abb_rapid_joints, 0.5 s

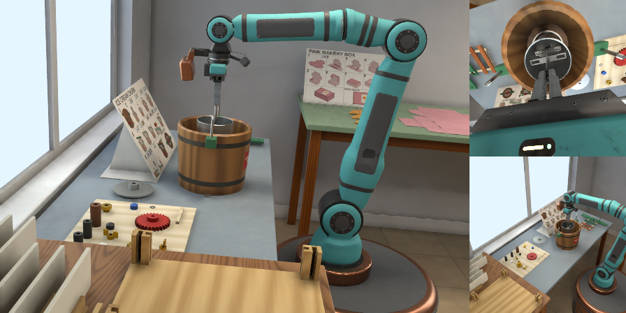R joints -5 -15 111 0 84 -3, 502 41 285, -1 0 -100, -14 99 0, 7. Base. Camera 168 1664 645, 15 -94 -31, -98 -18 8
MoveAbsJ [-5.4,-14.8,111.2,-0.2,83.8,-2.8], vmax, fine, tool0;
g_MoveTo 6.9;
Set_base [0.0,0.0,0.0];

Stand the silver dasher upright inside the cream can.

MoveAbsJ [-5.4,-14.7,111.5,-0.2,83.5,-2.8], vmax, fine, tool0;
g_MoveTo 25.8;
